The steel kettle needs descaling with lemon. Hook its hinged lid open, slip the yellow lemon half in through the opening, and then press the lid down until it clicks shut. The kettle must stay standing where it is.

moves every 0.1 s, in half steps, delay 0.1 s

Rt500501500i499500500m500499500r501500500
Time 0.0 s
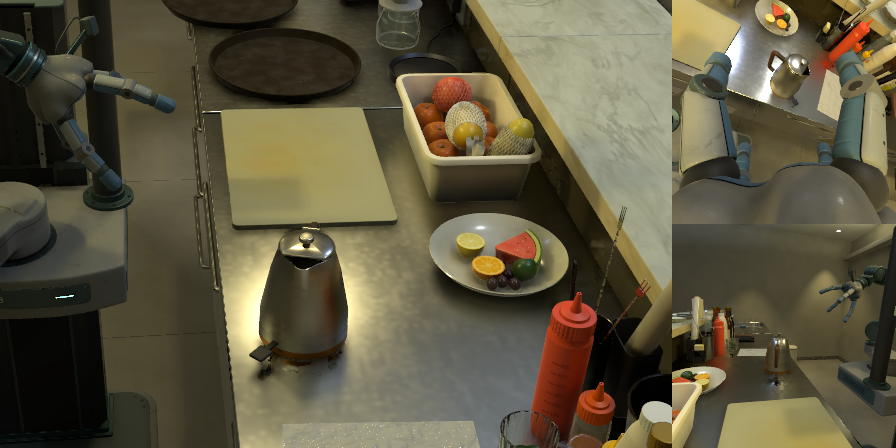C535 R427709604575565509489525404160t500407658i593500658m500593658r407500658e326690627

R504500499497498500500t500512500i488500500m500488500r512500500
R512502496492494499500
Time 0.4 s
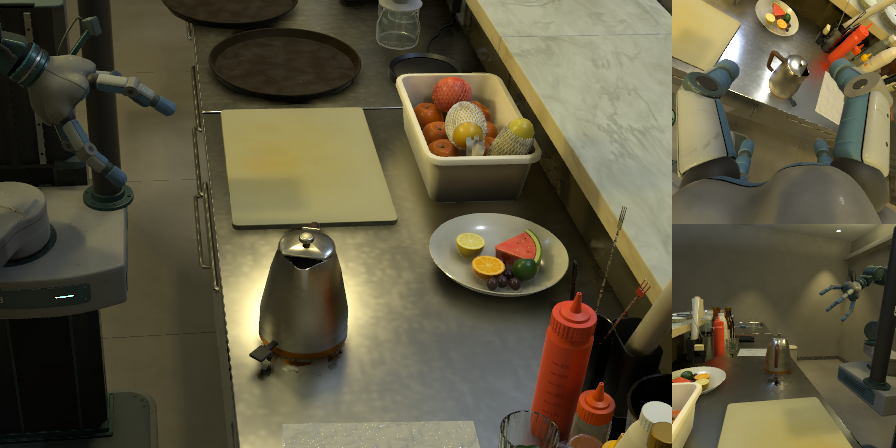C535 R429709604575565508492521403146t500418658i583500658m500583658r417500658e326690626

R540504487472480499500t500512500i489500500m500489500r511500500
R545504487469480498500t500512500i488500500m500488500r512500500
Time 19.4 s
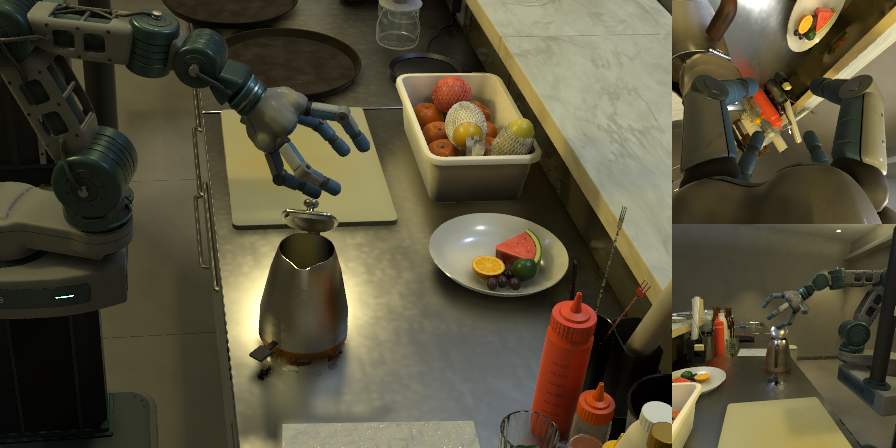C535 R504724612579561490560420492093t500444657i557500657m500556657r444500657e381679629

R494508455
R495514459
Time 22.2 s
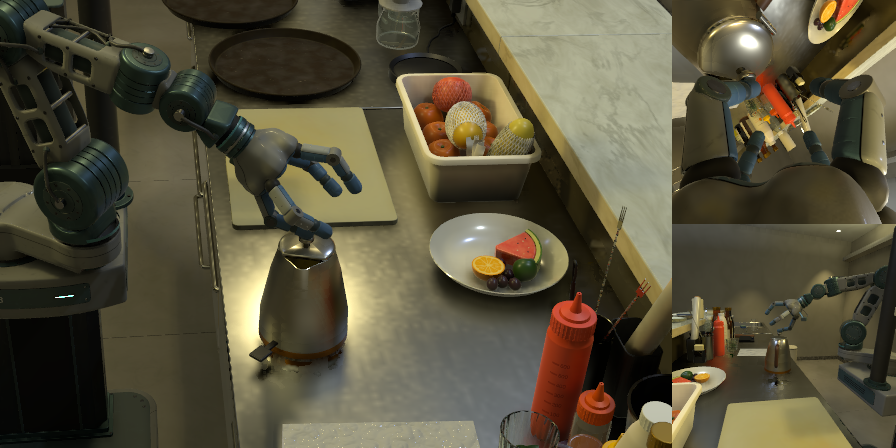C535 R502732598579560490559420493093t500444658i557500657m500556657r444500657e383678625

R456432505t500476496
R440426507t500507501
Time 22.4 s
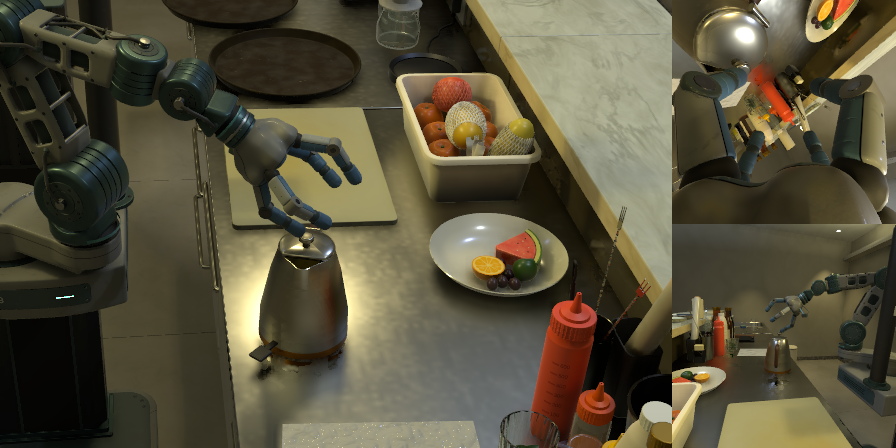C535 R500727598578561490561421492119t500418656i557500657m500556657r444500657e381679626

R432436509t500527504
R438444507t500529503
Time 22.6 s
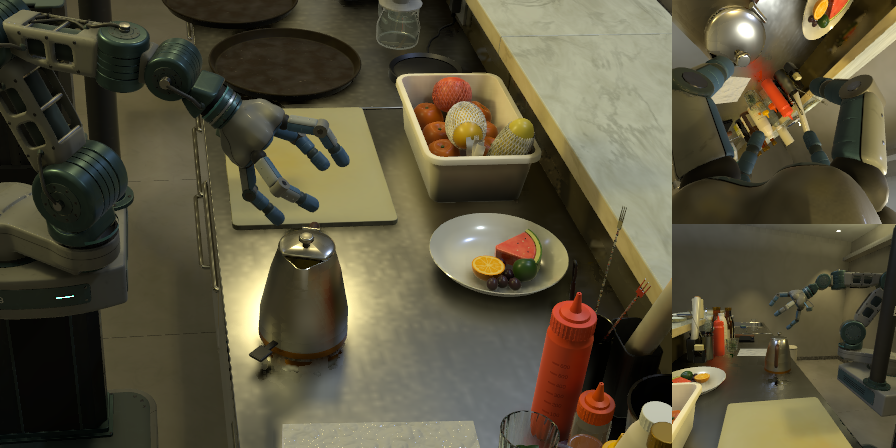C535 R494720599579561490560421492123t500414654i557500657m500556657r444500657e374682627

R453458507t500519501
R466470505
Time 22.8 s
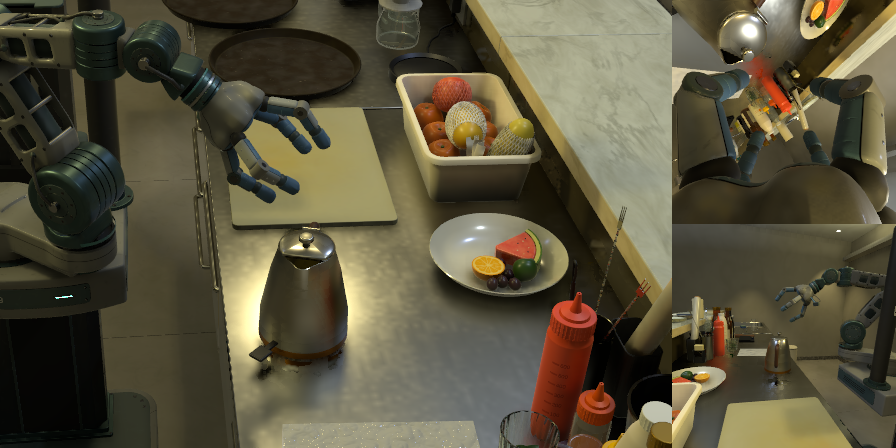C535 R488714599579560490560420492101t500435658i557500657m500556657r444500657e369685628

R480482503t500503500
hold
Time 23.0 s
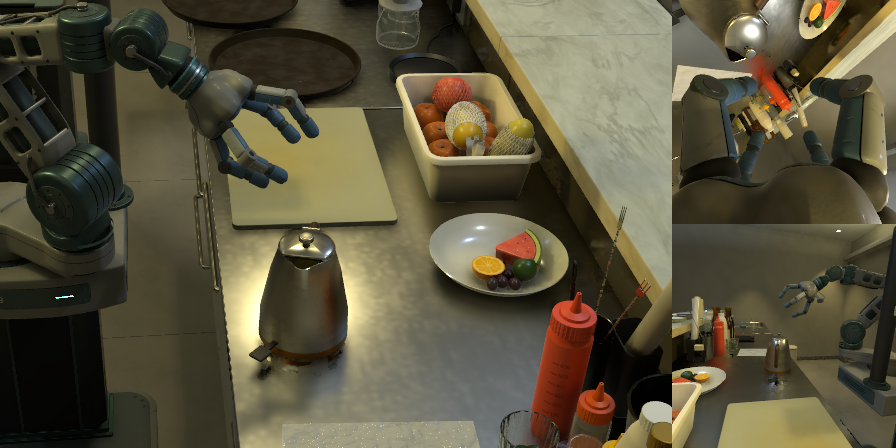C535 R483710600579560490560420492094t500443658i557500657m500556657r444500657e366687629

hold
hold
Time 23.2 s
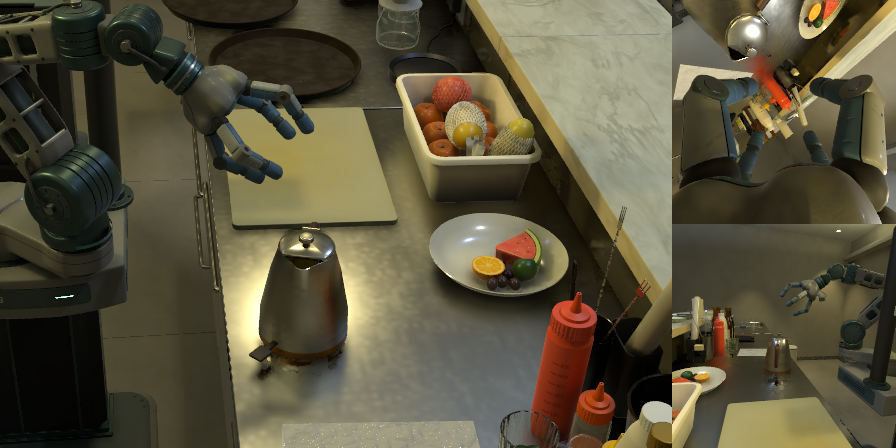C535 R483710600579560490560420492093t500444658i557500657m500556657r444500657e365688629

hold
hold
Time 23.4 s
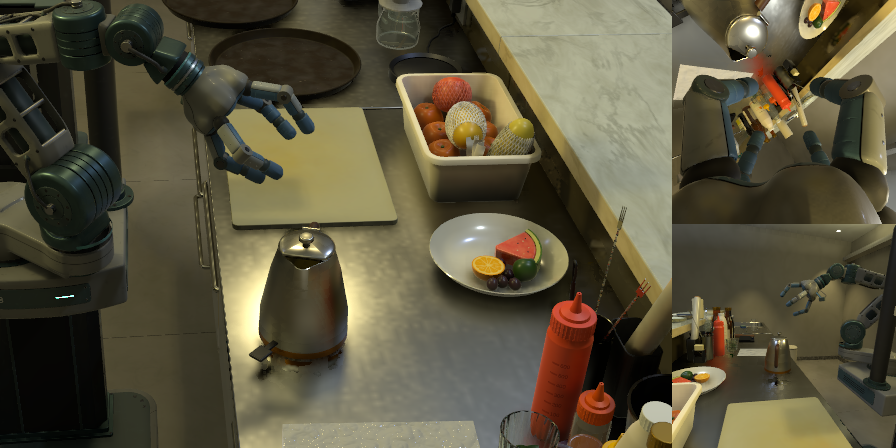C535 R483710600579561490560420492093t500444658i557500657m500556657r444500657e366687629

hold
hold
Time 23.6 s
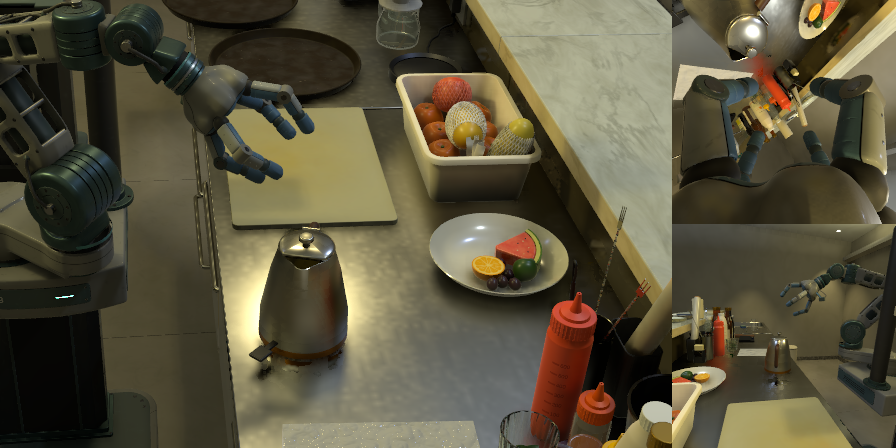C535 R483710600579561490560420492093t500444658i557500657m500556657r444500657e366687629

hold
hold
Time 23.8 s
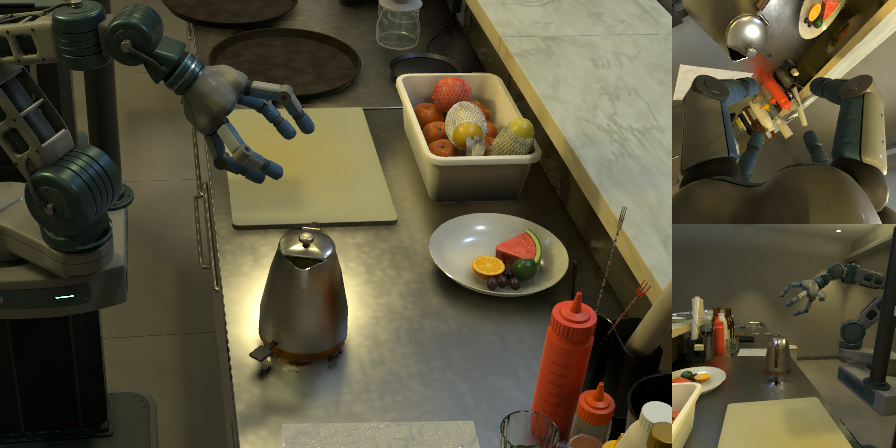C535 R483710600579561490560420492093t500444658i557500657m500556657r444500657e366687629

hold
hold
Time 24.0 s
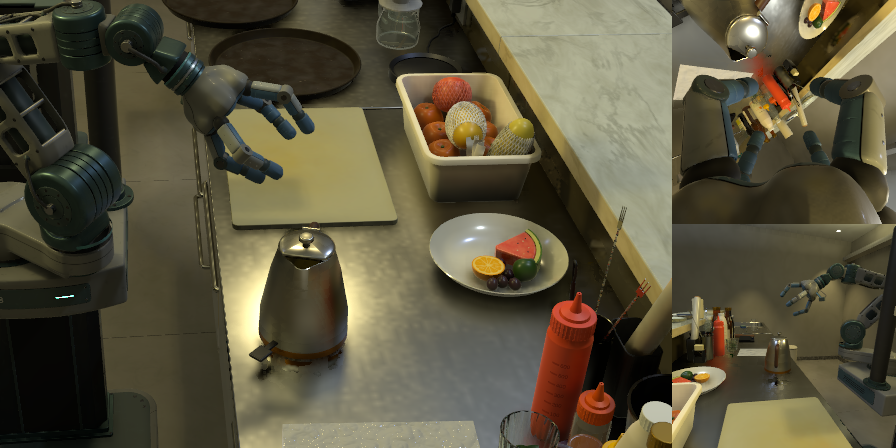C535 R483710600579561490560420492093t500444658i557500657m500556657r444500657e366687629

hold
hold
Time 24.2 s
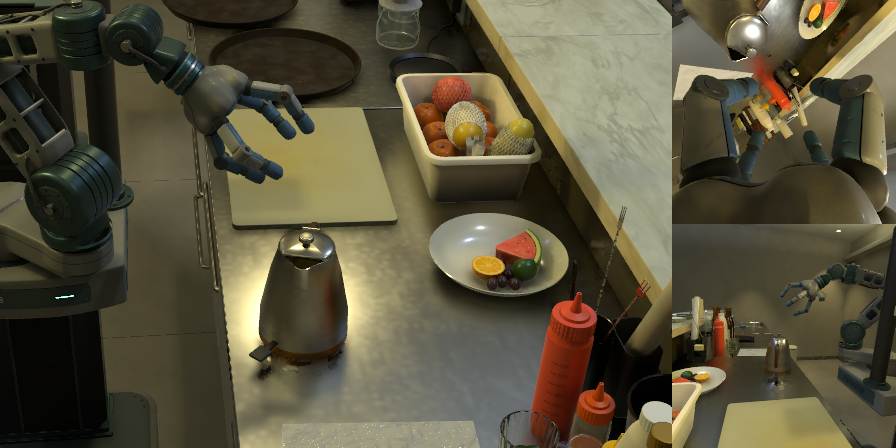C535 R483710600579561490560420492093t500444658i557500657m500556657r444500657e366687629

hold
hold
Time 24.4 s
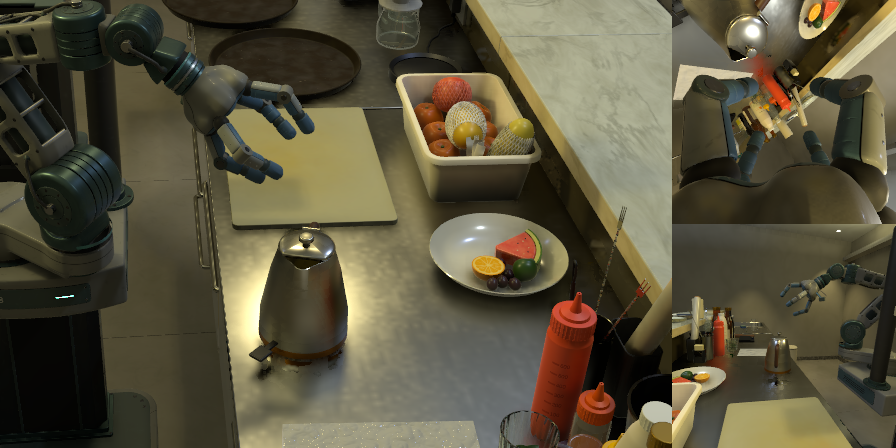C535 R483710600579561490560420492093t500444658i557500657m500556657r444500657e366687629

done
